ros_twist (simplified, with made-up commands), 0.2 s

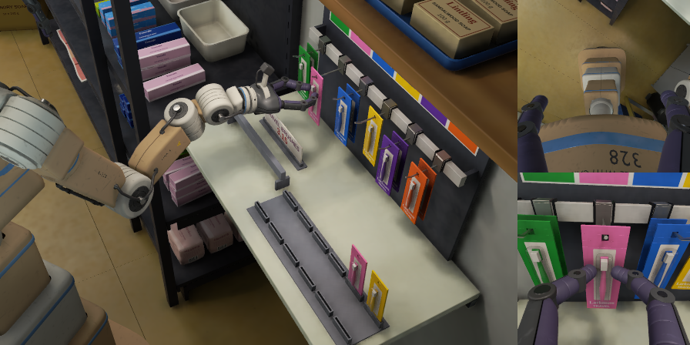R 588 -537 225, 77 -60 -19, -62 -79 -1, 16, tips 0 -16 146, 0 16 146. L 283 -26 437, 0 0 -100, 0 -100 0, 126, tips 0 75 146, 0 -74 147. Base. Camera -442 -917 1124, 61 30 -73, 45 -89 1

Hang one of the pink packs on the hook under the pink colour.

right_twist: {linear: {x: 0.054, y: -0.043, z: 0.000}, angular: {x: 0.00, y: 0.00, z: 0.00}}
right_gripper: {position: 0.001}
right_thumb: {thumb_x: 0.000, thumb_y: 0.000, thumb_z: 0.000}
right_index: {index_x: 0.000, index_y: 0.000, index_z: 0.000}
left_twist: {linear: {x: 0.000, y: 0.000, z: 0.000}, angular: {x: 0.00, y: 0.00, z: 0.00}}
left_gripper: {position: 0.126}
left_thumb: {thumb_x: 0.000, thumb_y: 0.000, thumb_z: 0.000}
left_index: {index_x: 0.000, index_y: 0.000, index_z: 0.000}
cmd_vel: {linear: {x: 0.000, y: 0.000}, angular: {z: 0.00}}
